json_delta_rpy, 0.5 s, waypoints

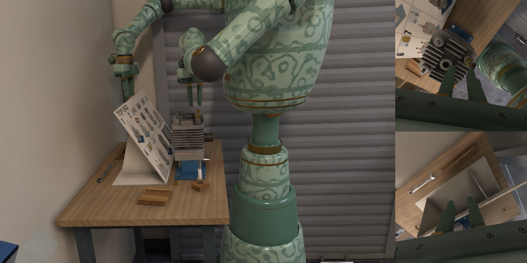R 478 -274 271, 0 0 -100, -58 -82 0, 24. L 249 -49 257, 0 0 -100, -100 -8 0, 22. Base. Camera 461 979 485, -20 -93 -31, -97 22 -4

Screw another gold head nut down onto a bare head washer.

{"right": {"position": {"x": 0.0, "y": 0.5, "z": 0.2}}, "left": {"position": {"x": 45.7, "y": 48.7, "z": 14.9}, "rotation": {"roll": 0.2, "pitch": 0.3, "yaw": 42.0}}}
